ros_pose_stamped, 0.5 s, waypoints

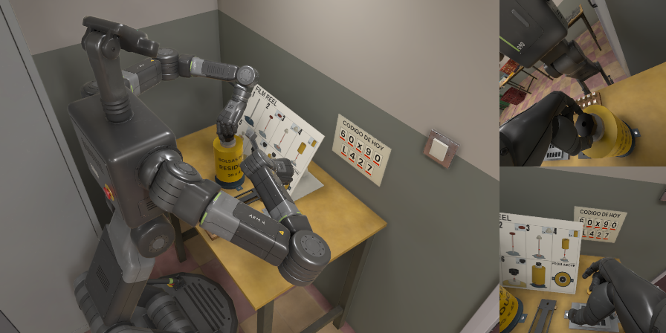R 393 -133 212, 14 47 -87, 95 -31 -1, 44, tips 15 7 125, 15 87 126, 7 43 74, -10 40 66, -21 39 59. L 387 119 221, 1 -1 -100, 97 24 0, 24, tips 13 -21 124, 14 -74 125, 6 -45 63, -10 -42 56, -22 -41 51. Base. Camera -234 -826 1097, 45 59 -67, 79 -61 0
right_pose: {position: {x: 0.3930, y: -0.1335, z: 0.2118}, orientation: {x: -0.783, y: -0.567, z: -0.203, w: 0.155}}
right_gripper: {position: 0.0438}
right_thumb: {thumb_x: 0.0152, thumb_y: 0.0065, thumb_z: 0.1245}
right_index: {index_x: 0.0151, index_y: 0.0872, index_z: 0.1257}
right_middle: {middle_x: 0.0066, middle_y: 0.0434, middle_z: 0.0737}
right_ring: {ring_x: -0.0096, ring_y: 0.0401, ring_z: 0.0660}
right_little: {little_x: -0.0210, little_y: 0.0392, little_z: 0.0595}
left_pose: {position: {x: 0.3867, y: 0.1193, z: 0.2205}, orientation: {x: 0.615, y: 0.789, z: -0.004, w: 0.007}}
left_gripper: {position: 0.0237}
left_thumb: {thumb_x: 0.0129, thumb_y: -0.0206, thumb_z: 0.1243}
left_index: {index_x: 0.0139, index_y: -0.0740, index_z: 0.1250}
left_middle: {middle_x: 0.0064, middle_y: -0.0446, middle_z: 0.0627}
left_ring: {ring_x: -0.0105, ring_y: -0.0425, ring_z: 0.0561}
left_little: {little_x: -0.0220, little_y: -0.0415, little_z: 0.0512}
base: {forward: 0.0000, left: 0.0000, turn_left: 0.000}

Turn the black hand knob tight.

right_pose: {position: {x: 0.3925, y: -0.1327, z: 0.2121}, orientation: {x: -0.783, y: -0.568, z: -0.203, w: 0.155}}
right_gripper: {position: 0.0442}
right_thumb: {thumb_x: 0.0152, thumb_y: 0.0066, thumb_z: 0.1245}
right_index: {index_x: 0.0151, index_y: 0.0874, index_z: 0.1257}
right_middle: {middle_x: 0.0066, middle_y: 0.0434, middle_z: 0.0738}
right_ring: {ring_x: -0.0097, ring_y: 0.0404, ring_z: 0.0653}
right_little: {little_x: -0.0216, little_y: 0.0393, little_z: 0.0586}
left_pose: {position: {x: 0.3825, y: 0.1227, z: 0.2216}, orientation: {x: 0.500, y: 0.866, z: 0.003, w: -0.006}}
left_gripper: {position: 0.0287}
left_thumb: {thumb_x: 0.0131, thumb_y: -0.0167, thumb_z: 0.1245}
left_index: {index_x: 0.0137, index_y: -0.0776, index_z: 0.1252}
left_middle: {middle_x: 0.0064, middle_y: -0.0441, middle_z: 0.0633}
left_ring: {ring_x: -0.0102, ring_y: -0.0424, ring_z: 0.0562}
left_little: {little_x: -0.0211, little_y: -0.0402, little_z: 0.0524}
base: {forward: -0.0003, left: 0.0003, turn_left: 0.001}
